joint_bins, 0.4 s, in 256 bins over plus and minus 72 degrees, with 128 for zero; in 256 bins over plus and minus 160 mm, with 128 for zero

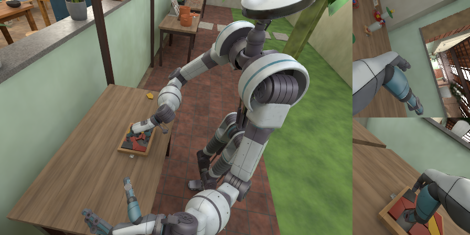R joints 44 30 -72 119 -5 -84 74, 553 28 76, 22 2 -98, 97 3 22, 45, tips 20 13 151, 21 102 152, 9 54 92. L joints 12 14 40 111 76 -62 57, 607 476 347, 59 -80 13, -80 -54 26, 119, tips 21 13 152, 30 -130 154, 6 -130 154. Torso joints 561. Base. Camera 474 748 949, -14 -72 -68, -99 11 9

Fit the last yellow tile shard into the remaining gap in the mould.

129 145 130 134 140 151 115 80 130 131 122 129 124 120 128 128 128 128 128 128 128 128 128 128 255 128 128 128 128 128 128 128 128 128 128 128 128 128
